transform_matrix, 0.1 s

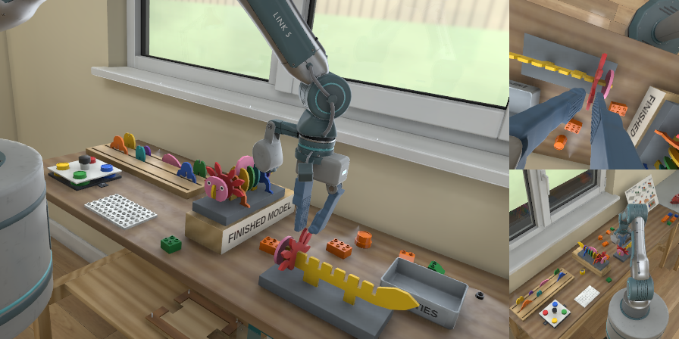R 502 -387 123, 1 0 -100, -14 99 0, 16. Base. Camera -80 -763 481, 70 62 -35, 69 -72 10
matrix: -0.990 -0.138 0.006 0.502 -0.138 0.990 0.000 -0.387 -0.006 -0.001 -1.000 0.123; gripper: 0.016
base: 0.000 0.000 0.000

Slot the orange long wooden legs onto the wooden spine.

matrix: -0.987 -0.159 0.005 0.502 -0.159 0.987 0.001 -0.380 -0.005 0.000 -1.000 0.158
